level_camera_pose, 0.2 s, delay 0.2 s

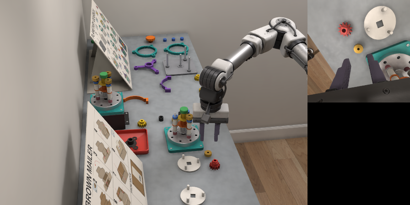R 161 862 1092, 0 100 0, -100 0 7, 34. Base. Camera 1740, -1 55 83, 100 3 0
R540715523500600500400500507034 B500500500

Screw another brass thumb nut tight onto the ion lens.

R540721523500600500400500507034
